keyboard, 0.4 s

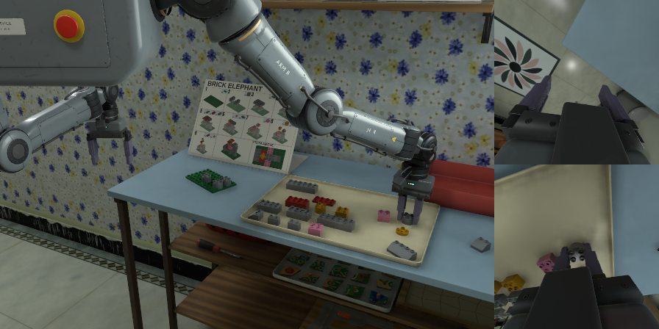R 429 604 1082, 0 100 0, 84 0 -54, 30. L -409 496 1260, 0 100 0, 100 0 -8, 94. Base. Camera 626, 0 38 92, 100 1 0

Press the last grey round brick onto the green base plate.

R> a19 r34 w11 e1 x30
